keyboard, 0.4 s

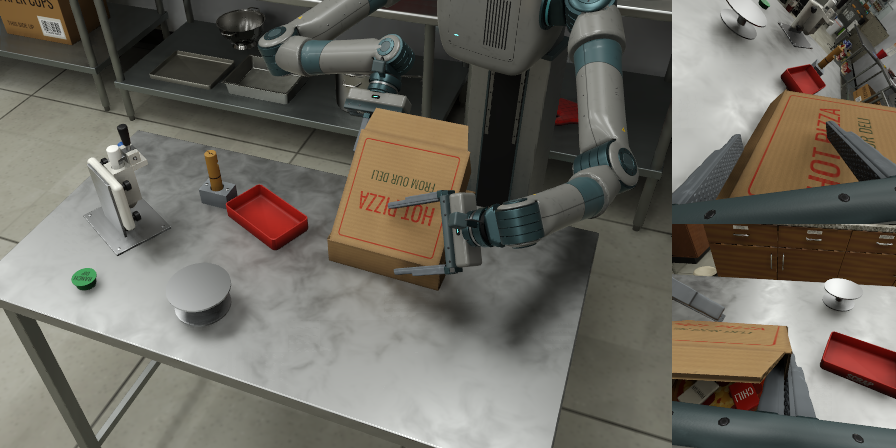R 1 895 1157, -33 58 -74, -89 7 45, 2. L 76 932 984, -74 51 44, -5 -70 72, 115. Base. Camera 1030, -3 67 74, 100 5 0

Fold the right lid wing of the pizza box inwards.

R> r1 w2 z16 L> d1 f1 w3
